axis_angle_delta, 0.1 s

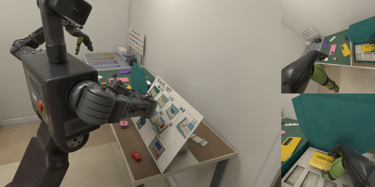R 498 210 42, 20 45 -87, 94 -34 4, 35, tips 15 12 124, 15 79 125, 6 45 62, -10 43 56, -22 42 50. L 334 453 330, 0 0 -100, -97 -26 0, 96, tips 15 12 123, 21 -106 124, 4 -106 125, -13 -107 122, -28 -104 102. Base. Camera -197 -668 680, 60 65 -47, 76 -65 6

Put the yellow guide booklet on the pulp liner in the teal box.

right position: 0.2 -0.2 -0.7; rotation: 0.55 -0.83 -0.11 0.1; gripper: 2.0; thumb: 0.0 0.9 -0.1; index: 0.1 -0.9 -0.1; middle: 0.0 0.0 0.0; ring: 0.0 -0.1 0.0; little: 0.0 0.0 0.0
left position: 0.0 -0.1 0.0
base: 0.0 0.0 0.0
